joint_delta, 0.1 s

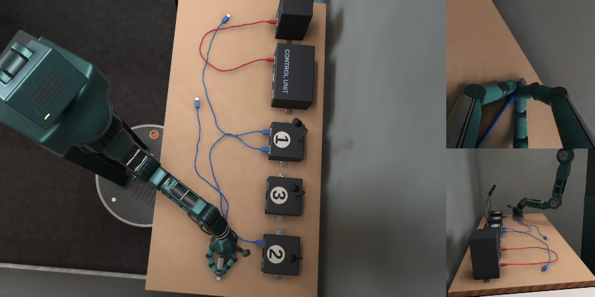R joints 8 6 90 -11 -49 107, 531 -188 19, 31 -79 -53, -71 -56 42, 7, tips 0 -16 151, 2 1 145, -14 8 151. Torso joints 682. Base. Camera 483 -72 1487, -10 18 -98, 87 49 0

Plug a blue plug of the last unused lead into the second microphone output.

R500500502501497499493t500520488i489494492m525485482 B500500500
